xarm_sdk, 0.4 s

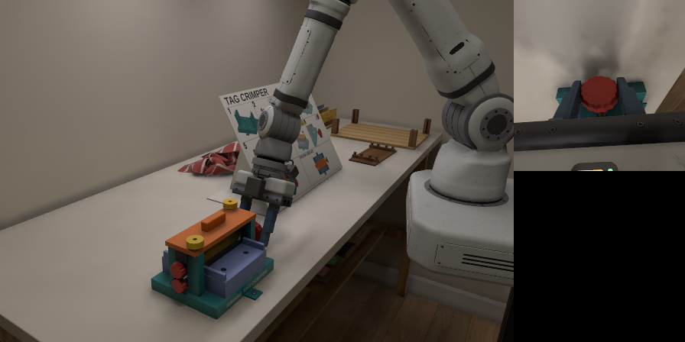R 461 248 33, 10 40 -91, -97 26 0, 45. Base. Camera 231 952 437, 28 -90 -34, -95 -31 2
arm.set_servo_cartesian([461.0, 247.8, 32.9, 179.9, 24.5, -104.9])
arm.set_gripper_position(351)
base.move(0.0, 0.0, 0.0)

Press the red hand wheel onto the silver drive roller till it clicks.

arm.set_servo_cartesian([462.6, 255.6, 32.4, 179.9, 24.5, -104.9])
arm.set_gripper_position(276)
